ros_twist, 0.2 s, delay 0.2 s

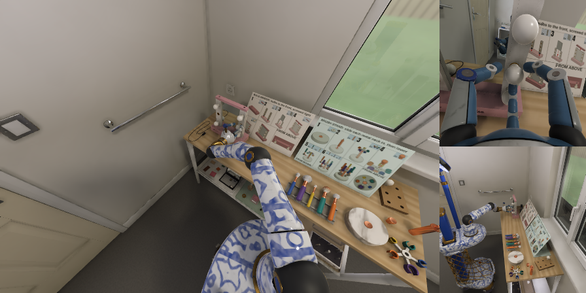R 704 338 161, 96 -26 0, -25 -91 -34, 43, tips 0 -29 147, 25 15 147, -25 15 147. Base. Head 22 50. Camera 12 180 804, 60 24 -77, 38 -93 0

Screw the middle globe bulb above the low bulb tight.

twist: {linear: {x: 0.003, y: -0.001, z: -0.004}, angular: {x: -2.14, y: 0.56, z: 0.02}}
gripper: {position: 0.042}
thumb: {thumb_x: 0.000, thumb_y: 0.000, thumb_z: 0.000}
index: {index_x: 0.000, index_y: 0.000, index_z: 0.000}
middle: {middle_x: 0.000, middle_y: 0.000, middle_z: 0.000}
cmd_vel: {linear: {x: 0.000, y: 0.000}, angular: {z: 0.00}}
head: {pan: 0.00, tilt: 0.00}
